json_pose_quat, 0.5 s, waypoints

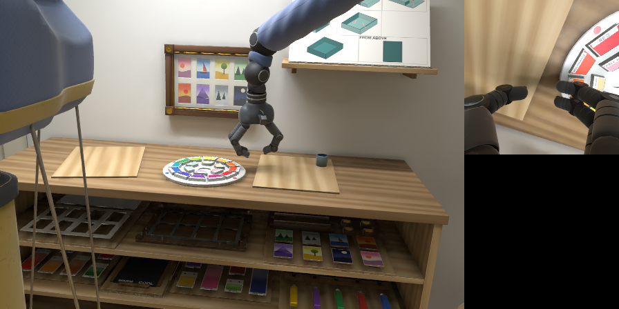R 690 -477 857, 14 -2 -99, -30 95 -6, 46, tips 0 -35 159, 15 33 160, -15 33 161. Base. Camera -690 -569 1263, 95 12 -29, 13 -99 3
{"arm": {"position": [0.690, -0.477, 0.857], "rotation": [0.070, -0.153, 0.986, -0.021], "gripper": 0.046, "thumb": [0.000, -0.035, 0.159], "index": [0.015, 0.033, 0.160], "middle": [-0.015, 0.033, 0.161]}, "base": [0.000, 0.000, 0.000]}

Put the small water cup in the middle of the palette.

{"arm": {"position": [0.763, -0.670, 0.857], "rotation": [0.192, 0.031, 0.981, -0.016], "middle": [-0.015, 0.033, 0.160]}}
